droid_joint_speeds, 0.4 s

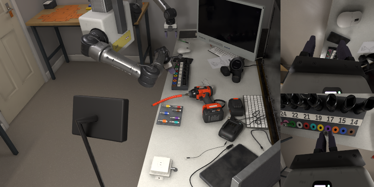R joints 69 1 -103 107 43 -75 80, 358 148 93, 29 28 -92, 56 -82 -7, 11. L joints 57 114 -89 137 77 -61 -45, 199 489 170, 0 0 -100, 95 32 0, 64. Torso joints 411. Base. Camera 993 -1182 1091, -45 64 -62, 86 49 -12

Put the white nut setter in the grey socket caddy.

[-0.13, -0.44, -0.19, -0.20, -0.80, -0.03, 0.25, 1.00, 0.00, 0.00, 0.00, 0.00, 0.00, 0.00, 0.00, 0.32, 0.000, 0.000, 0.000, 0.000]
